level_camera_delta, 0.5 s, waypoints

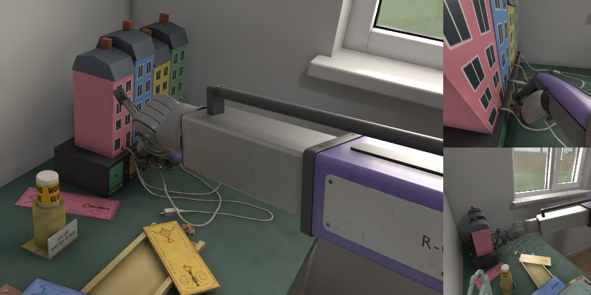R -100 508 883, -50 82 28, 58 7 81, 0, tips 11 46 119, 16 65 123, 7 33 70, -8 29 64, -17 31 57. Base. Camera 551, 5 46 89, 99 -11 0

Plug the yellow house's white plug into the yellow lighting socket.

R503500501500499500500t507517492i505471490m500500499r500499499l501500501 B500500500
